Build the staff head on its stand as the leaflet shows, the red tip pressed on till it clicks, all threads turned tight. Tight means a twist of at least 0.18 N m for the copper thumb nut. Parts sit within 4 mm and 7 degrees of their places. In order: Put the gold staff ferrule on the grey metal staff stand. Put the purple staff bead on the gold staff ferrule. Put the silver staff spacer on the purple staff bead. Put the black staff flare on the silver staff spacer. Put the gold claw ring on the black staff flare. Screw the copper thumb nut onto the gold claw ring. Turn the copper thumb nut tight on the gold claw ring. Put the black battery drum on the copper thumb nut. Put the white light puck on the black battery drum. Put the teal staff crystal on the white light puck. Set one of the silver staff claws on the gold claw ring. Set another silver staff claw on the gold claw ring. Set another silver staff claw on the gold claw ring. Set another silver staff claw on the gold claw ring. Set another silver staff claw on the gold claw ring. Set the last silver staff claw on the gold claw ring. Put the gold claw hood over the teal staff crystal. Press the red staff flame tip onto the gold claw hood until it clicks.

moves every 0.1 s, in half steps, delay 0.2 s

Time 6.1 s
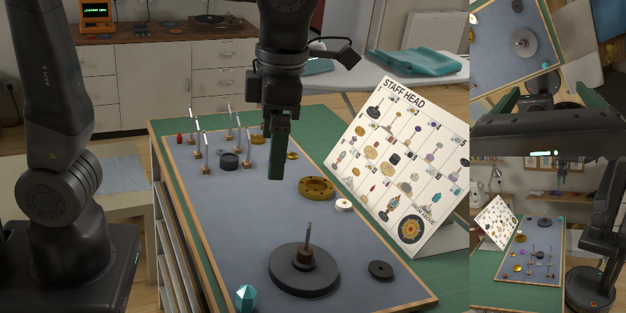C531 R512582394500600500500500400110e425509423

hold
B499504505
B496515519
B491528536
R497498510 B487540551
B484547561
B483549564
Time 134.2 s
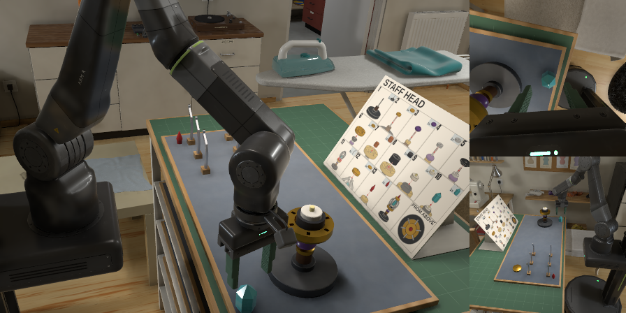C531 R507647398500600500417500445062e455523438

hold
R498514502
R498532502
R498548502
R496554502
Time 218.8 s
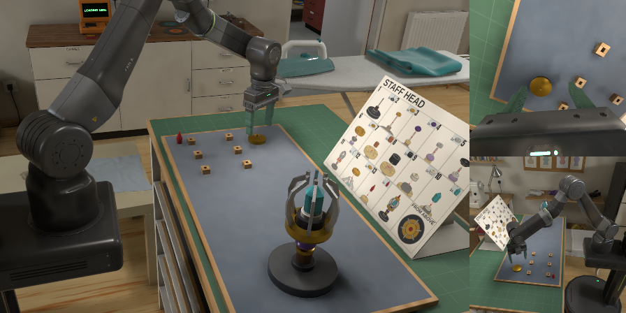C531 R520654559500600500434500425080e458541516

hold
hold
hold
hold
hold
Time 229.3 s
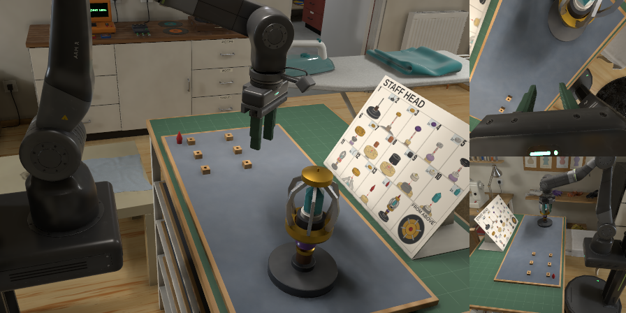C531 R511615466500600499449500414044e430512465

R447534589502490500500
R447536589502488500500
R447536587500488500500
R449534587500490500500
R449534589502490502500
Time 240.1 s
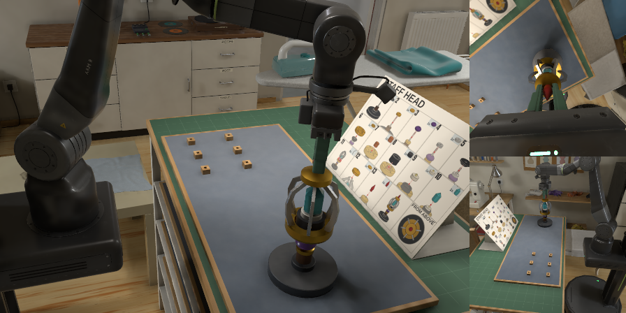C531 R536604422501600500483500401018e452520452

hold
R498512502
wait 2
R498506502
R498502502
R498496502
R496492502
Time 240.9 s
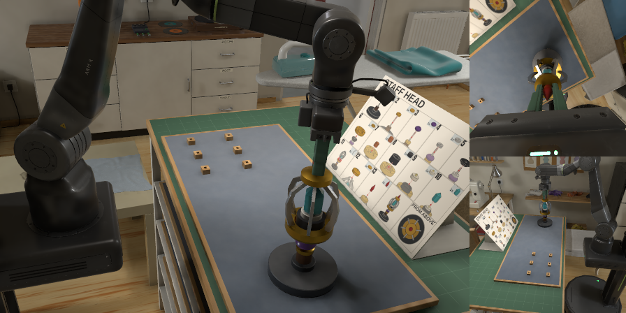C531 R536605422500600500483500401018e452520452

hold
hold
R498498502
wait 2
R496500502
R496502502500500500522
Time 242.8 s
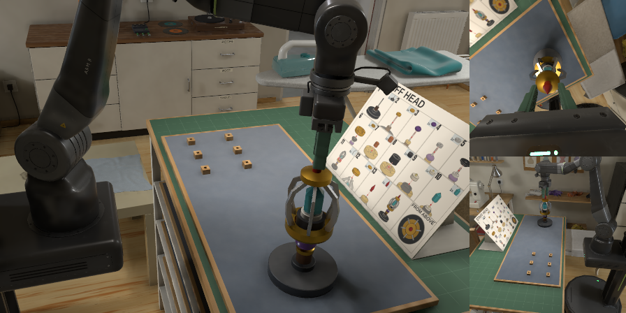C531 R536596422500600500483500401040e450519453

R447450515
R421468522
R411482525
R423490522
R447494515
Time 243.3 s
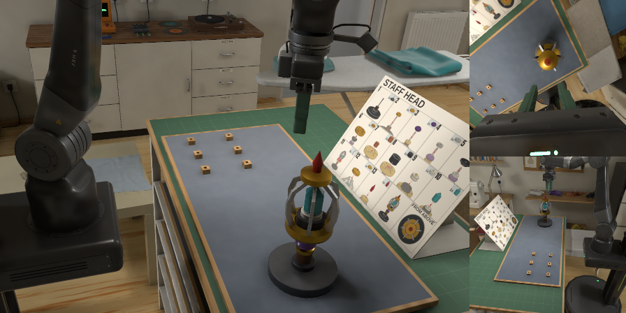C531 R521584427500600500483500401040e434513456

R474496509
hold
hold
hold
hold
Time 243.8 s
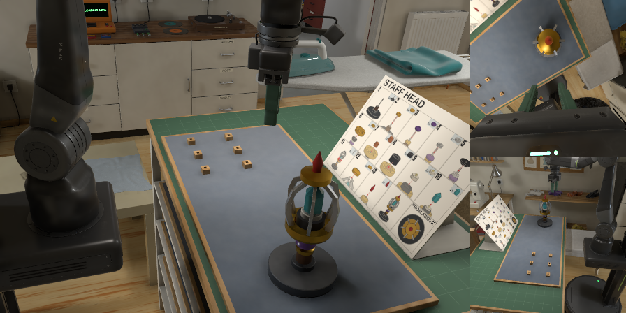C531 R514583429500600500483500401040e427511457

hold
hold
hold
hold
hold
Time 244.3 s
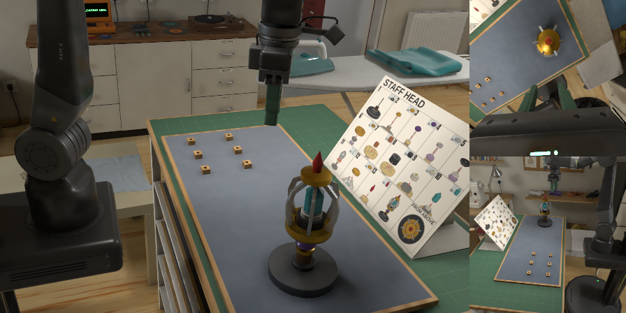C531 R514583429500600500483500401040e427511457

hold
hold
hold
hold
hold
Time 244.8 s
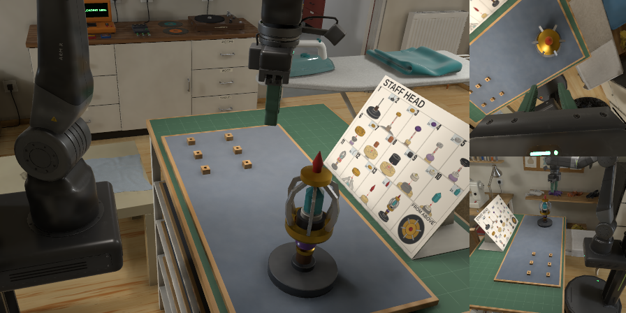C531 R514583429500600500483500401040e427511457

done
